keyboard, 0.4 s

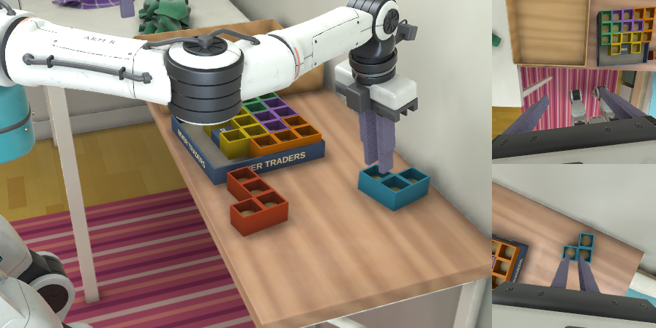R 214 565 915, 16 98 12, 58 0 -82, 21. L -254 399 1234, 0 100 0, 49 0 -87, 128. Camera 637, 0 53 85, 100 1 0

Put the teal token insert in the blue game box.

R> d7 f3 s5 i1 q1 l1
